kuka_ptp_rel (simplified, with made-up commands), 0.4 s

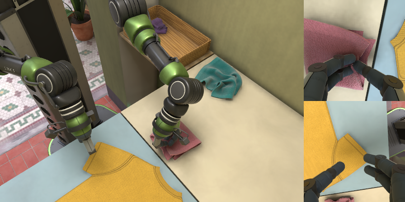R joints -7 -30 128 -23 -64 -144, 331 -228 113, 0 0 -100, -91 42 0, 33, tips 0 -26 145, 12 24 147, -12 24 146. L joints -27 20 66 36 -82 94, 511 -60 40, 2 7 -100, -32 -94 -7, 0, tips 0 6 142, 12 -7 144, -12 -7 145. Torso joints 746. Base. Camera 683 -412 776, -33 51 -79, 84 54 0

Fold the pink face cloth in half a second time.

R: GRIP(32.5)
L: GRIP(12.5)
L: SET_thumb({thumb_x 0.0, thumb_y 20.6, thumb_z 5.4})
L: SET_index({index_x 0.0, index_y -19.1, index_z 3.7})
L: SET_middle({middle_x 0.0, middle_y -19.8, middle_z 4.2})
